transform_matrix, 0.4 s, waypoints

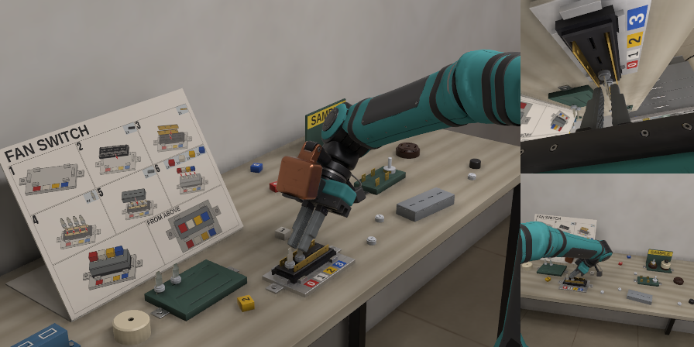R 483 -99 61, 9 68 -73, -99 14 0, 12. Camera -122 951 715, 50 -77 -39, -84 -54 -3
matrix: -0.105 -0.990 0.092 0.483 -0.724 0.139 0.675 -0.099 -0.681 0.004 -0.732 0.061; gripper: 0.012

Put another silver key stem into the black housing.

matrix: -0.105 -0.990 0.092 0.514 -0.725 0.140 0.674 -0.067 -0.681 0.004 -0.733 0.089
